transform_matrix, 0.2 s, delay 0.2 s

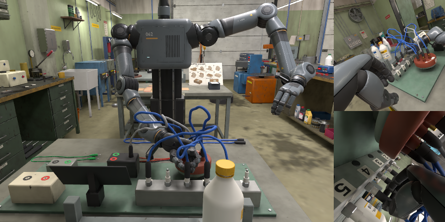R 686 117 126, 98 19 -10, -20 97 -11, 9, tips 16 33 123, 25 59 125, 6 57 124, -14 43 56. L 414 469 224, 18 -38 -91, -83 44 -35, 24, tips 17 -26 123, 25 -67 125, 6 -67 125, -13 -40 67. Base. Camera 1281 107 473, -96 -8 -28, -8 100 -1
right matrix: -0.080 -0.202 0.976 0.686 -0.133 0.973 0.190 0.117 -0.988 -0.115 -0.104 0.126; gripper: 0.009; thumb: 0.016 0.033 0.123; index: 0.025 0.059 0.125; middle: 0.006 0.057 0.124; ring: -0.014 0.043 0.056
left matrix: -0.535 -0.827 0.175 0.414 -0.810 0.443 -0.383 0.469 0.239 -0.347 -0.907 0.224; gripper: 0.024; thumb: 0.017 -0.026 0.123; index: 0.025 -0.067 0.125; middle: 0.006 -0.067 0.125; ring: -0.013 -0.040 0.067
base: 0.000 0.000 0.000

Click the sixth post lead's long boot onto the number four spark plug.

right matrix: -0.083 -0.200 0.976 0.688 -0.138 0.973 0.188 0.116 -0.987 -0.119 -0.109 0.128; gripper: 0.000; thumb: 0.021 0.067 0.107; index: 0.023 0.041 0.117; middle: 0.006 0.041 0.115; ring: -0.013 0.043 0.056
left matrix: -0.534 -0.828 0.171 0.418 -0.810 0.443 -0.384 0.470 0.242 -0.344 -0.907 0.223; index: 0.025 -0.067 0.124; middle: 0.006 -0.067 0.124
base: 0.000 0.000 0.001
